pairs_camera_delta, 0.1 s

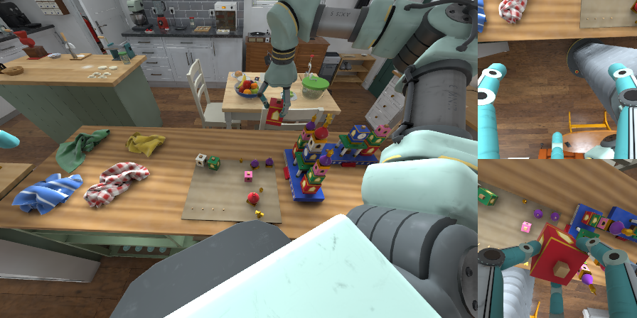R 134 -187 558, 10 57 82, 98 10 -18, 58, tips 0 -33 145, 33 19 150, -35 18 150. L -384 2 186, 0 65 76, 90 -33 28, 142, tips 0 82 147, 71 -41 147, -71 -41 147. Base. Head -26 49. Camera 676, 0 -65 -76

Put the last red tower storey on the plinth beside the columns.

R: position x=+51 y=-33 z=-18 rotation rx=+0.0 ry=-0.1 rz=-0.6 grip=-15 thumb thumb_x=+0 thumb_y=+5 thumb_z=-2 index index_x=-12 index_y=-5 index_z=-2 middle middle_x=+11 middle_y=-4 middle_z=-2 | L: position x=+0 y=+0 z=+0 | base forward=+0 left=+0 turn_left=+0.0 | head pan=+0.1 tilt=+0.0
